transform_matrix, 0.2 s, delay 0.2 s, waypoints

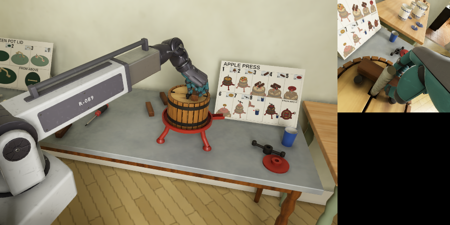R 689 -295 259, 21 10 -97, 19 -98 -6, 22, tips 15 29 122, 23 67 123, 6 66 123, -8 28 64, -17 31 57. Base. Camera -268 -532 771, 79 29 -53, 37 -93 3
matrix: 0.959 0.186 0.215 0.689 0.167 -0.981 0.101 -0.295 0.229 -0.061 -0.971 0.259; gripper: 0.022; thumb: 0.015 0.029 0.122; index: 0.023 0.067 0.123; middle: 0.006 0.066 0.123; ring: -0.008 0.028 0.064; little: -0.017 0.031 0.057
base: 0.000 0.000 0.000

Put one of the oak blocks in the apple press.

matrix: 0.959 0.186 0.215 0.689 0.168 -0.981 0.101 -0.295 0.229 -0.061 -0.971 0.257; gripper: 0.002; thumb: 0.015 0.036 0.120; index: 0.023 0.063 0.122; middle: 0.006 0.062 0.121; ring: -0.008 0.028 0.063; little: -0.016 0.031 0.058
